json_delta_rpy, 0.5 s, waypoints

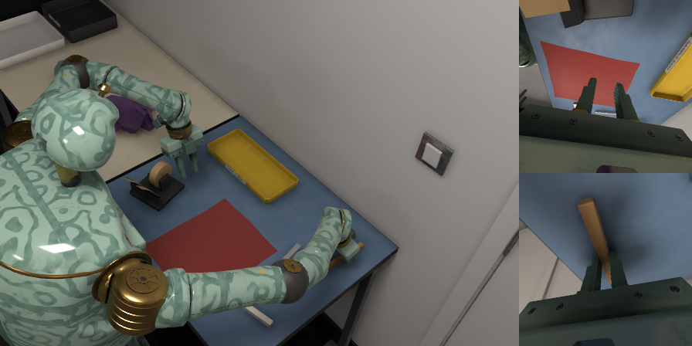R 689 -252 20, 33 -3 -94, 3 100 -2, 15. L 445 161 172, 0 -25 -97, 100 0 0, 30. Base. Camera -96 -734 1282, 46 51 -73, 78 -63 5

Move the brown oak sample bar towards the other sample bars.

{"right": {"position": {"x": -26.5, "y": 24.7, "z": 33.8}, "rotation": {"roll": 0.1, "pitch": 0.3, "yaw": 8.8}, "grip": 0.00}, "left": {"position": {"x": 0.0, "y": -0.1, "z": 0.0}, "rotation": {"roll": 0.0, "pitch": -0.1, "yaw": 0.0}}, "base": {"forward": 0.0, "left": -0.2, "turn_left": 0.0}}
